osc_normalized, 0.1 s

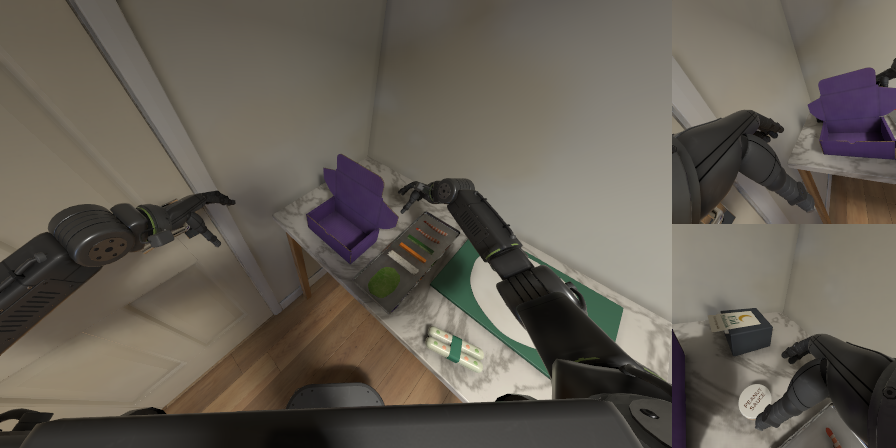R 675 -248 113, 10 47 -87, 98 -17 1, 78, tips 13 -6 104, 20 84 106, 5 84 105, -8 34 56, -18 33 50. L 457 238 278, 21 -42 -88, -95 14 -29, 81, tips 13 10 103, 18 -89 104, 3 -90 105, -11 -90 102, -24 -88 86. Base. Head -2 50. Camera 131 -2 657, 64 -2 -77, -3 -100 0

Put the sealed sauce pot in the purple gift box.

[0.000, 0.000, 0.000, 0.000, 0.000, 0.000, -0.93, 0.000, 0.000, 0.000, 0.000, 0.000, 0.000, 0.000, 0.000, 0.000, 0.000, 0.000, 0.000, 0.000, 0.000, 0.000, 0.000, 0.000, 0.000, 0.000, 0.000, 0.000, -1.00, 0.000, 0.000, 0.000, 0.000, 0.000, 0.000, 0.000, 0.000, 0.000, 0.000, 0.000, 0.000, 0.000, 0.000, 0.000, 0.000, 0.000, 0.000, 0.000, 0.000]
